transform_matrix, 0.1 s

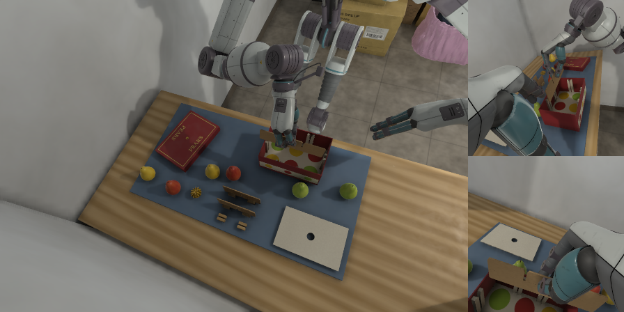R 530 144 198, 3 27 -96, 98 16 7, 0, tips 21 48 153, 29 65 155, 5 66 154. L 385 401 274, -9 -33 -94, -72 67 -17, 119, tips 21 14 152, 30 -130 154, 6 -130 154. Base. Camera 929 300 965, -30 -34 -89, -55 83 -13
right matrix: -0.177 0.984 0.026 0.530 0.949 0.164 0.268 0.144 0.259 0.072 -0.963 0.198; gripper: 0.000; thumb: 0.021 0.048 0.153; index: 0.029 0.065 0.155; middle: 0.005 0.066 0.154
left matrix: -0.691 -0.717 -0.089 0.385 -0.658 0.675 -0.334 0.401 0.300 -0.172 -0.938 0.274; gripper: 0.119; thumb: 0.021 0.014 0.152; index: 0.030 -0.130 0.154; middle: 0.006 -0.130 0.154
base: 0.000 0.000 0.000

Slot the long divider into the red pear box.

right matrix: -0.183 0.983 0.016 0.505 0.950 0.172 0.261 0.149 0.254 0.063 -0.965 0.185; thumb: 0.024 0.068 0.146; index: 0.029 0.051 0.149; middle: 0.006 0.061 0.151
left matrix: -0.691 -0.718 -0.089 0.385 -0.658 0.675 -0.334 0.401 0.299 -0.172 -0.938 0.274; thumb: 0.021 0.013 0.152
